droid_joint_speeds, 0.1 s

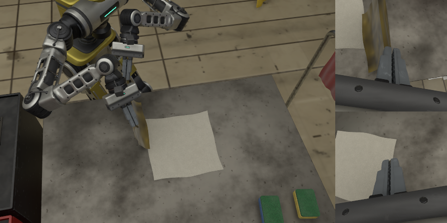R joints 76 63 -48 115 -125 100 59, 501 -353 1070, 64 -26 -72, -38 -92 0, 2. L joints 81 -9 -60 100 -123 86 35, 361 -213 1071, 32 -63 -70, -89 -46 0, 2. Torso joints 348. Camera 886 -750 1986, -29 46 -84, 83 56 2

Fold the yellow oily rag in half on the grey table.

[-0.36, 0.59, 0.10, 0.33, 0.17, -0.39, 0.04, 0.98, -0.08, -0.23, -0.25, 0.02, -0.24, -0.05, 0.28, 1.00, 0.000]
